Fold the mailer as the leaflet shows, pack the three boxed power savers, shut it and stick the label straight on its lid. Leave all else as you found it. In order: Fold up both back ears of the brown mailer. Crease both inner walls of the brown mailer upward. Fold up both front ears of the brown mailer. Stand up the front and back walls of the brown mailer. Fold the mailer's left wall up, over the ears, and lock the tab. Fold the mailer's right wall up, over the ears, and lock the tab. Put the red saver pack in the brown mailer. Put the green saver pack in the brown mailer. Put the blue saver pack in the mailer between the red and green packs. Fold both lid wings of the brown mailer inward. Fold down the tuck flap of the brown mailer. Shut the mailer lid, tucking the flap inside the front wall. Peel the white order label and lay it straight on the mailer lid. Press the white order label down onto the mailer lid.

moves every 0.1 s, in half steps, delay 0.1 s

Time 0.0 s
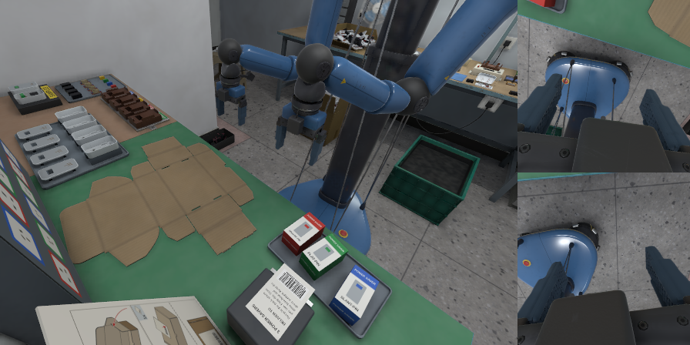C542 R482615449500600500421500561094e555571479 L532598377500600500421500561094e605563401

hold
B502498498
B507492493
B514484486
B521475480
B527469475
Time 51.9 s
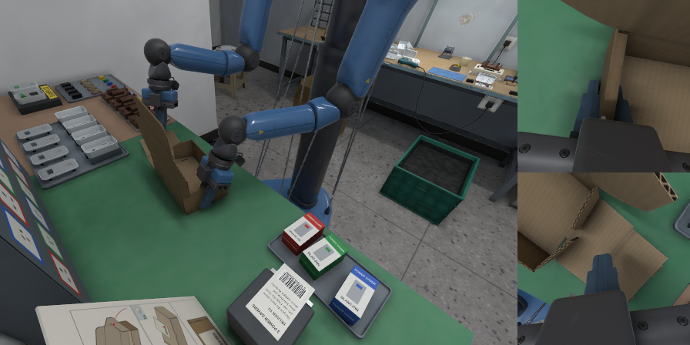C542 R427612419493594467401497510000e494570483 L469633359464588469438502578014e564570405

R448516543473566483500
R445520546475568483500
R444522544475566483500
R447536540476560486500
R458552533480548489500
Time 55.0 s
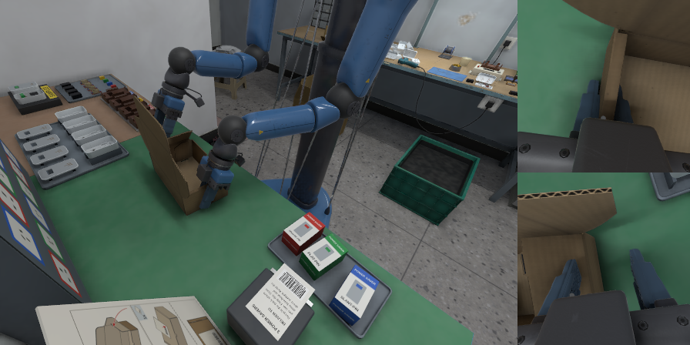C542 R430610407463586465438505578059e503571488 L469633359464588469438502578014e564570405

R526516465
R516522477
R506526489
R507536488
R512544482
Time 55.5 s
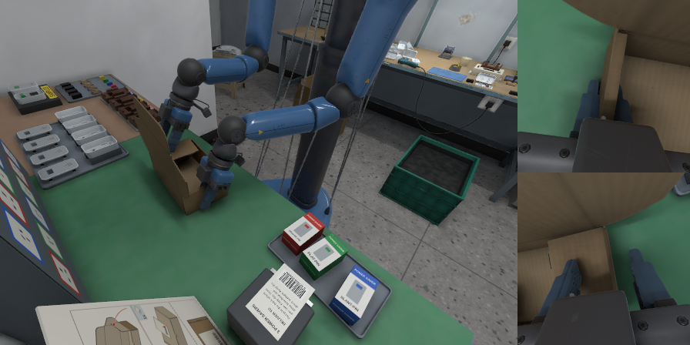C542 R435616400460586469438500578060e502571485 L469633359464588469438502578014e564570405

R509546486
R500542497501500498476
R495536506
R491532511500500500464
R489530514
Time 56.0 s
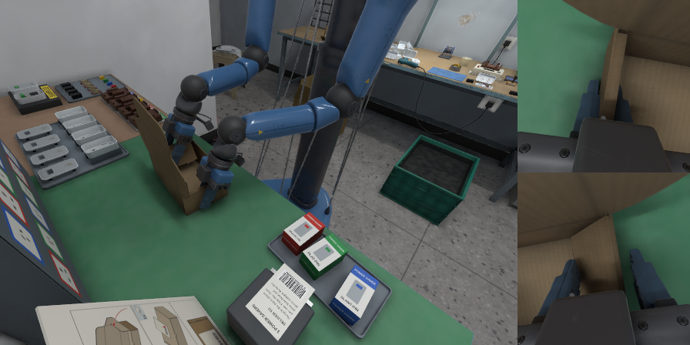C542 R436626400461586469438500578056e502571485 L469633359464588469438502578014e564570405

R488526511
R491522508
R493518505
R495520506
R496520505503500500485
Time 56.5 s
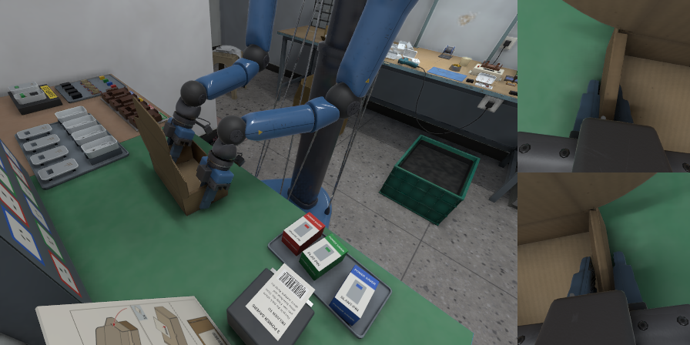C542 R435630401461586468438501578024e502571485 L469633359464588469438502578014e564570405

R496516505
hold
hold
hold
hold
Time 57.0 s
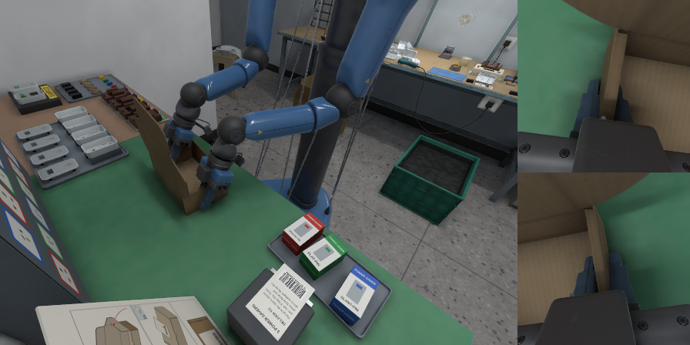C542 R434631401461586468438501578016e502571485 L469633359464588469438502578014e564570405

R497508503503500500494
hold
hold
hold
hold
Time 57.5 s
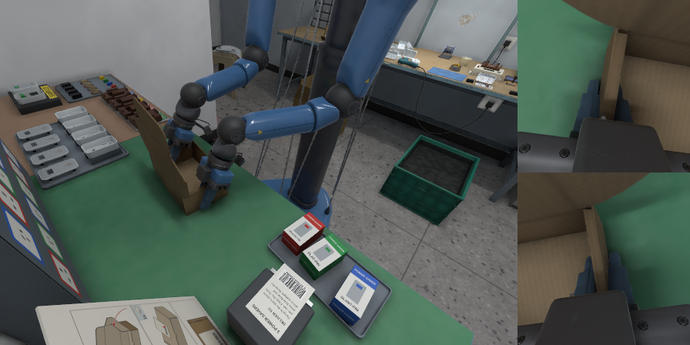C542 R434631402461586469438500578014e502571485 L469633359464588469438502578014e564570405

hold
hold
hold
hold
hold
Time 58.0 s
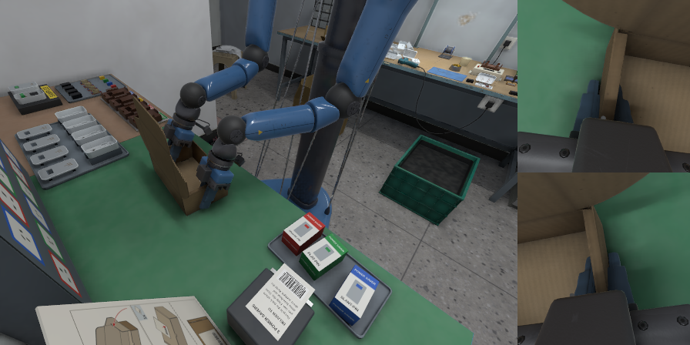C542 R434631402461587469438500578013e502571485 L469633359464588469438502578014e564570405

hold
hold
hold
hold
hold
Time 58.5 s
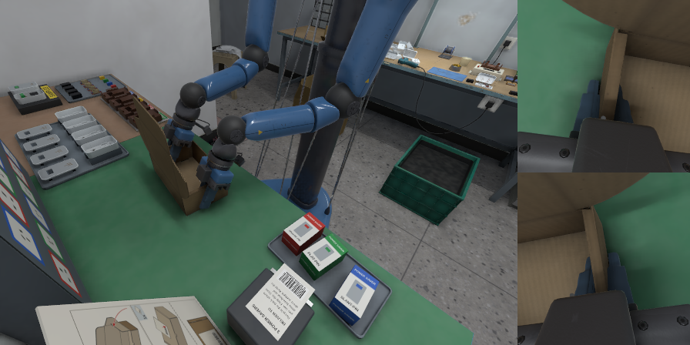C542 R434631402461587469437500578013e502571485 L469633359464588469438502578014e564570405

R500514500 L498510496
R500524500 L498512496
R499530502500502500500 L498514496
R499536502 L498516496
R499538502
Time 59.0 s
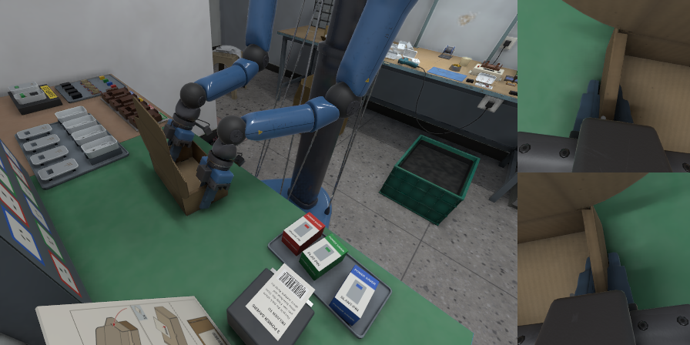C542 R434631402461586469438500578013e502570485 L469633359464588470438502578014e563570405

hold
hold
hold
R499540502500500500509 L498516496492500504509
R499542502
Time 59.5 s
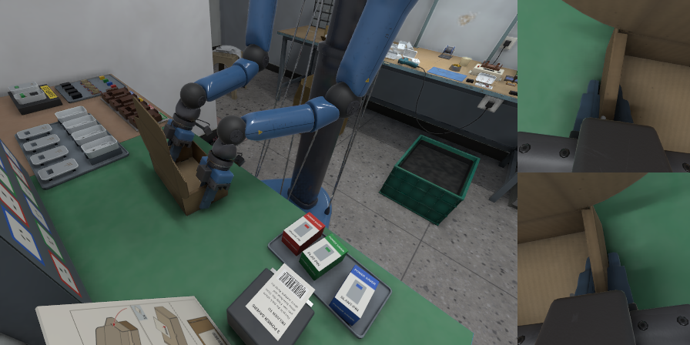C542 R434631402461586469438500578013e502570485 L469633359464588470438502578014e563570405

R497544503
R497544503500500500509 L498518496
R497546503
R496540502499502502509 L498518496492500504509
R496542502
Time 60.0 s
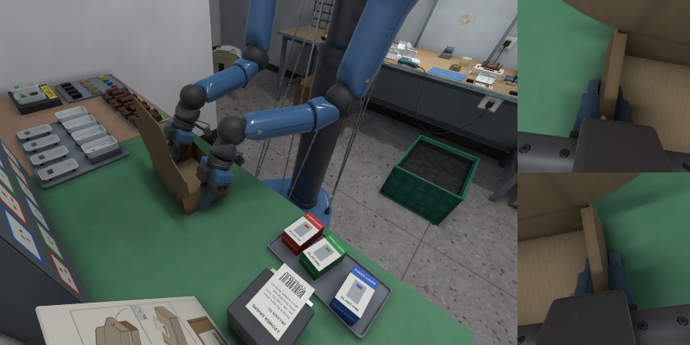C542 R434632402462587469437500578015e501570484 L469633359465588469438502578014e563570405

R496544502 L498520496
L498520496493500505500
R496546502
R495546503
R495548503
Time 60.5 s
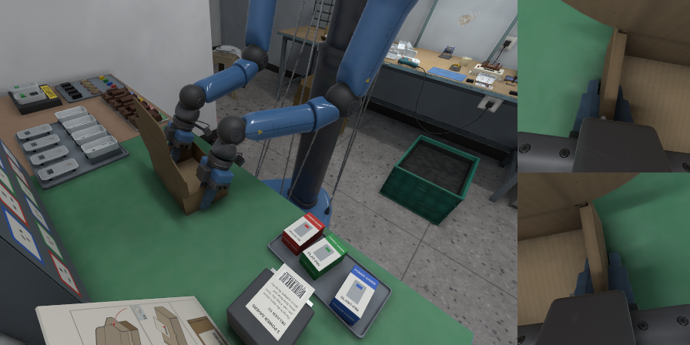C542 R434633402462588470438500578014e501570484 L469633359464588469438502578014e563570405

hold
hold
R499520502496500505512 L500506497495500506512
R503498503 L500494500498500509500
R500494503 L500492497
R499486502 L501486496
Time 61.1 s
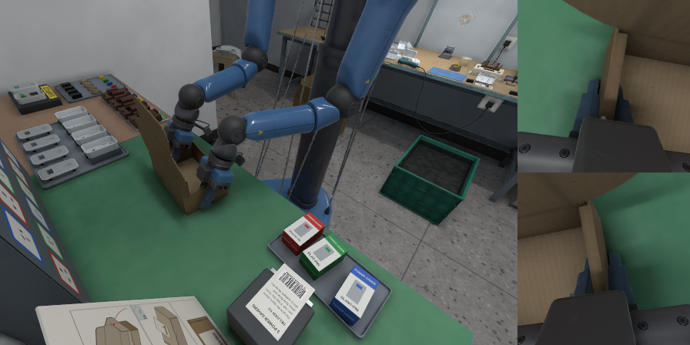C542 R435632402464588471438500578015e502571485 L469632359463588470438500578014e565571405

R502454501 L504452498496500505500
R501416498 L502418501
R500402497 L497402503
R497408503500500500500 L503410497500500500535
R485442531504500495500 L529444464
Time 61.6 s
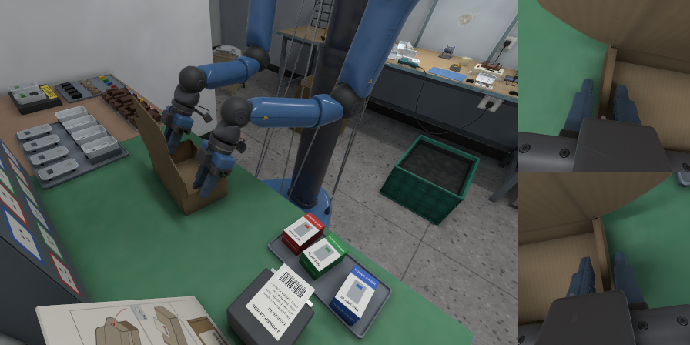C542 R435617403461587469438500578026e503571486 L469616359461587469438500578026e567571406

R471478561508500491500 L563478432501500498500
R467496576510500488500 L590498434505500494500
R467496579510500488500 L604502451508500491500
R467496579510502490500 L613506465507498488500
R468496574510502490500 L614508474509498486500
